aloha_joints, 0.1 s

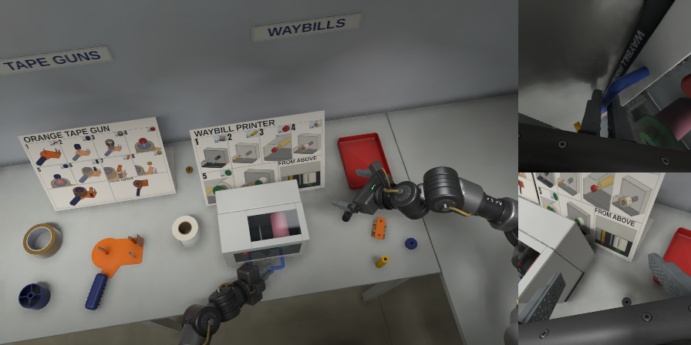R joints 63 51 -60 113 -60 -31 -75, 612 -254 257, 64 30 -71, 43 -90 1, 110. L joints 31 24 -50 84 -42 -11 -18, 536 26 37, 29 -77 -57, 74 -19 64, 10. Torso joints 876. Camera 300 134 1293, 40 -16 -90, -40 -92 -2
[0.537, 0.416, -0.867, 1.468, -0.726, -0.198, -0.319, 0.09, 1.105, 0.897, -1.046, 1.968, -1.049, -0.548, -1.302, 1.00, 0.876]

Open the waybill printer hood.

[0.525, 0.440, -0.859, 1.539, -0.742, -0.228, -0.285, 0.06, 1.106, 0.899, -1.046, 1.973, -1.052, -0.550, -1.297, 1.00, 0.876]
